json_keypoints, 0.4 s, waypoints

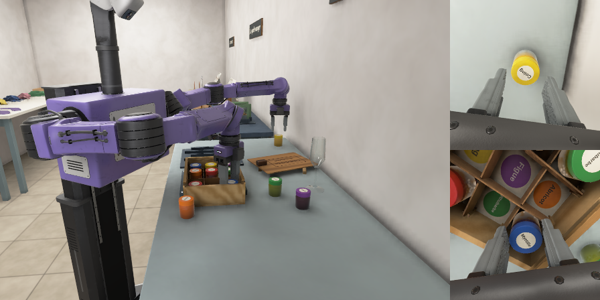R 404 100 57, 0 0 -100, 24 97 0, 46. L 382 748 82, 0 -1 -100, 93 36 0, 51. Base. Camera 773 -690 434, -42 86 -30, 90 43 -1
{"right": {"points": [404.9, 100.3, 176.6, 396.7, 68.0, 56.7, 412.2, 132.1, 56.5]}, "left": {"points": [382.2, 748.8, 202.0, 415.3, 760.7, 81.9, 349.2, 735.3, 82.1]}, "base": [0.0, 0.0, 0.000]}

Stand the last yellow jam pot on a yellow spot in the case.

{"right": {"points": [402.8, 90.4, 227.3, 394.6, 58.2, 107.3, 410.1, 122.2, 107.2]}, "left": {"points": [382.5, 749.4, 176.2, 415.5, 762.0, 56.2, 349.5, 736.6, 56.2]}}
